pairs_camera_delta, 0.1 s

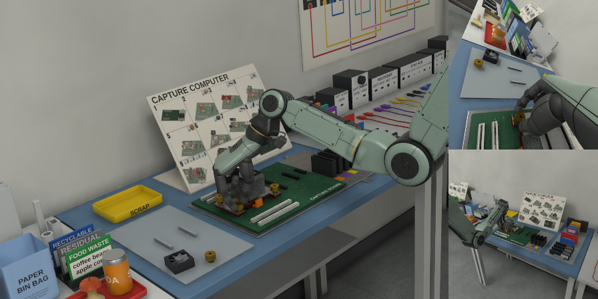R 32 128 1443, 12 92 37, -99 13 -1, 0, tips 8 41 149, 34 67 151, 8 54 84, -14 50 75. Base. Camera 1493, -11 -93 -36

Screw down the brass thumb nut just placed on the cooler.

position x=+0 y=+0 z=+0 rotation rx=+0.0 ry=+0.1 rz=+0.0 grip=-1 thumb thumb_x=+12 thumb_y=+6 thumb_z=-2 index index_x=-7 index_y=-7 index_z=-4 middle middle_x=+0 middle_y=+0 middle_z=+0 ring ring_x=+0 ring_y=+0 ring_z=+0 | base forward=+0 left=+0 turn_left=+0.0
